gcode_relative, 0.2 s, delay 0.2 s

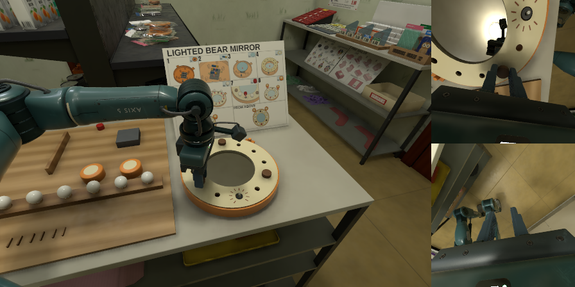R 316 -315 158, 0 0 -100, -6 -100 0, 30. L 427 161 63, 0 0 -100, -99 -10 0, 23. Base. Head 17 39. Camera 111 25 448, 74 23 -63, 30 -96 0

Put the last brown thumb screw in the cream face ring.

T2 G91 G1 X0.8 Y0.4 Z-1.5 A0.0 B0.0 C0.0 S15.5
